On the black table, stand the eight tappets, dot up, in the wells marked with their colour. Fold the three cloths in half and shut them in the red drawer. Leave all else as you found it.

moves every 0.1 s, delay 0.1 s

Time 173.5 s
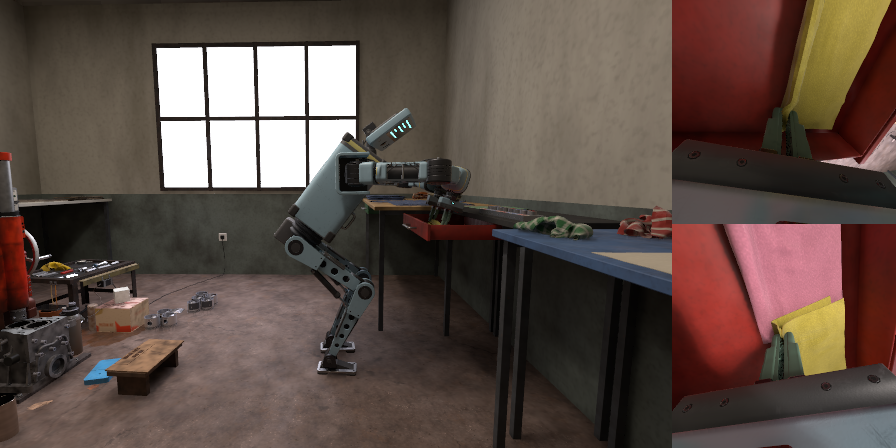C507 R629551644470595501405470502003e603488580 L629550696470595500405470502007e606493761

L502501500500500500500
hold
hold
hold
R502501500500500499511 L501500500500500499507
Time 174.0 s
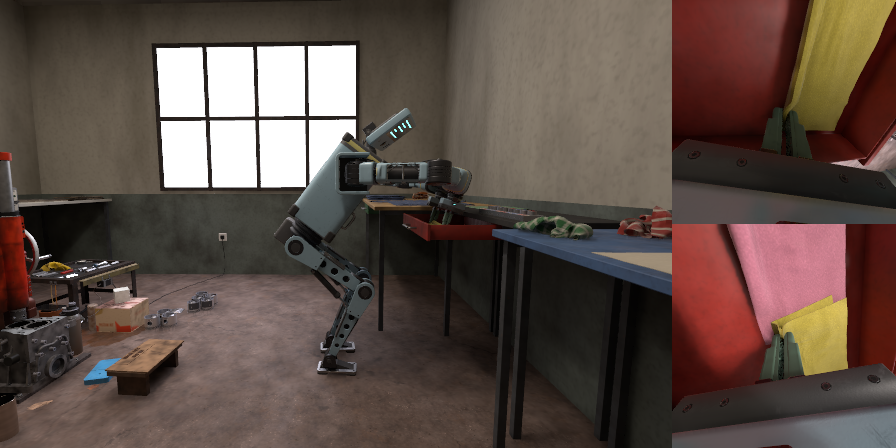C507 R629552645469595501405469502003e603489581 L630551696469595500405469502007e606493761

R503501500500500497524 L503500500500500497520
R505500500500500495500 L505500500500500495500
R506499500500500493513 L506499499500500493507
R507498500500500491500 L507498499500500491500
R508497499500500491500 L508497500500500491500
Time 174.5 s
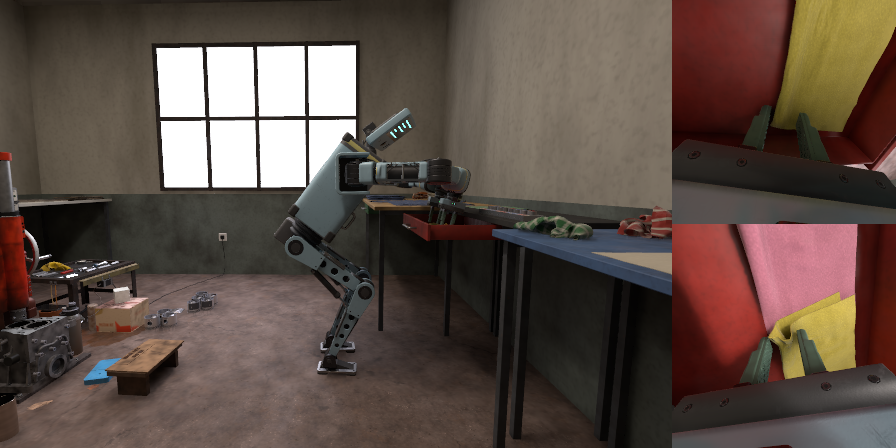C507 R632552645480598501402480502033e602488579 L633551696480598501402480502034e606492762

R508495500500500492500 L508496500500499492500
R507495500499500494500 L507495500500499494500
R507494500499500495500 L506494500500500495500
R506493500500500496500 L506493500500500496500
R504490500500500496500 L504490500500500497500
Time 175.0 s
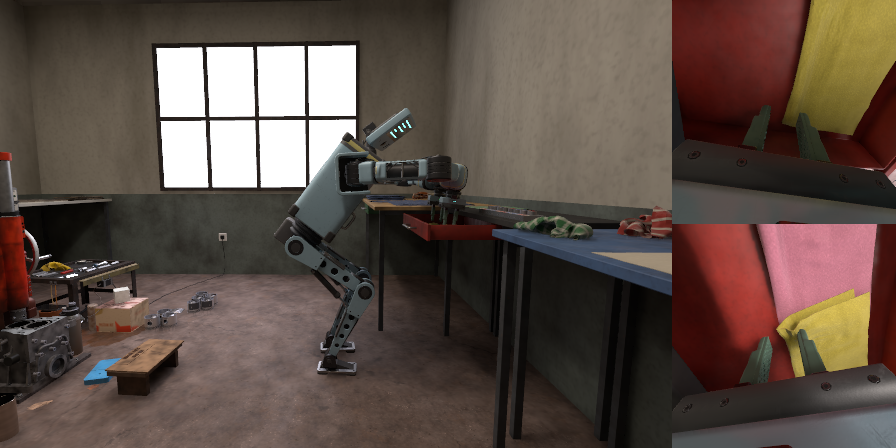C507 R636549645490600500401490502033e602485578 L636548696490600500401490502034e605490763

R501487499500500497500 L502487500500500497500e499489502
R500482500500500497500 L501483500500500497500
R500480500500500497500 L500480500500500497500
R501480500500500497500 L500480500500500497500
R501481500500500497500 L501481500500500497500
